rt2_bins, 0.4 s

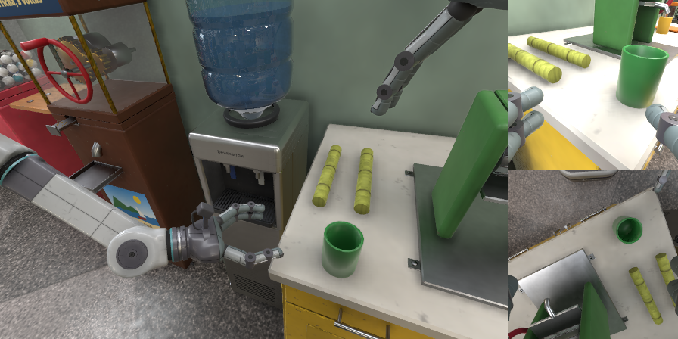R 490 5 1228, 0 0 -100, 0 100 0, 126, tips 0 -75 146, 12 74 147, -12 74 147. L 416 222 946, 88 -43 -21, -44 -90 0, 89, tips 0 55 146, 12 -50 147, -12 -51 147. Camera 208 -27 1351, 50 62 -61, 73 -68 -9

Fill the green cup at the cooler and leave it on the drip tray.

0 128 128 128 128 128 128 0 128 128 128 128 128 128 128 128 128 129 75 141 128 128 128 69 128 131 127 128 124 128 128 124 128
